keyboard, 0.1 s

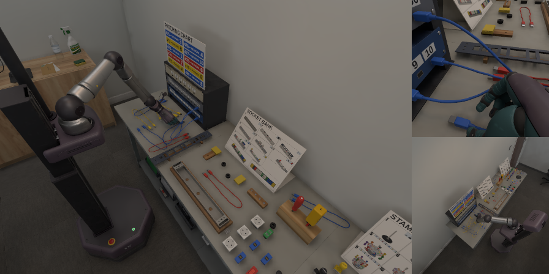R -179 1019 1193, 50 79 35, 57 0 -82, 14, tips 15 26 125, 15 67 125, 6 44 74, -10 40 66, -21 39 60. Base. Camera 1842, 2 70 71, 100 -2 0

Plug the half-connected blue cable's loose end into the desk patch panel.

> d4 f6 w3
